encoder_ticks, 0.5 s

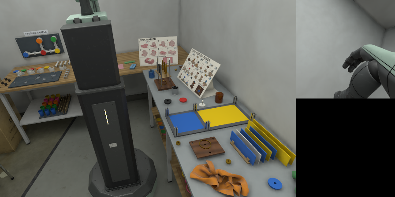R joints 3 78 118 -8 -103 9, 685 -40 807, 84 -4 -54, 51 -26 82, 67, tips 20 13 149, 31 99 150, 8 99 150, -13 49 80. Torso joints 579. Base. Camera -1124 -114 885, 83 -12 -54, -19 -98 -7
2081,2939,3395,1953,874,2151,67,20,13,149,31,99,150,8,99,150,-13,49,80,579,0,0,2048

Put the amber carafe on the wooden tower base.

2169,2995,3470,1954,889,2157,68,20,12,149,30,99,150,8,100,150,-13,49,80,579,0,0,2048
